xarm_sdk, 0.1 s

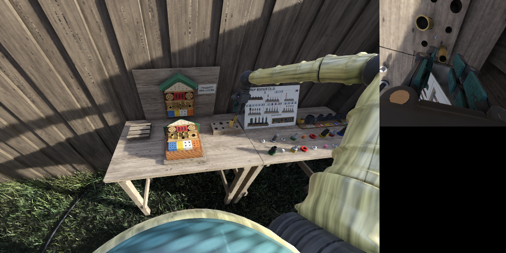R 757 -550 146, 1 -1 -100, 99 -14 1, 33. Base. Camera 131 -24 669, 72 -20 -67, -27 -96 0
arm.set_servo_cartesian([756.8, -549.6, 145.6, 179.5, 0.3, 81.7])
arm.set_gripper_position(249)
base.move(0.0, 0.0, 0.0)

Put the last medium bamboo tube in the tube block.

arm.set_servo_cartesian([756.7, -549.3, 128.0, 179.5, 0.4, 81.7])
base.move(0.1, 0.0, 0.0)
